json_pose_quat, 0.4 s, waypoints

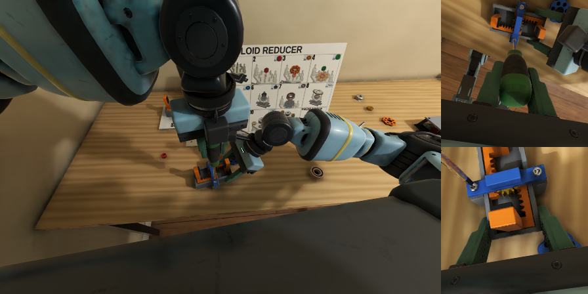R 404 -64 22, -9 61 -79, 99 14 0, 56. L 368 -23 209, -1 1 -100, 12 -99 -1, 29. Base. Camera 196 -12 467, 56 -9 -82, -16 -99 0
{"right": {"position": [0.404, -0.064, 0.022], "rotation": [0.246, -0.622, -0.712, -0.212], "gripper": 0.056}, "left": {"position": [0.368, -0.023, 0.209], "rotation": [0.004, -0.998, -0.062, 0.003], "gripper": 0.029}, "base": [0.000, 0.000, 0.000]}

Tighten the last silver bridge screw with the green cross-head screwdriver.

{"right": {"position": [0.404, -0.063, 0.022], "rotation": [0.245, -0.622, -0.713, -0.213], "gripper": 0.046}, "left": {"position": [0.366, -0.020, 0.210], "rotation": [0.004, -0.863, -0.505, 0.001], "gripper": 0.000}}
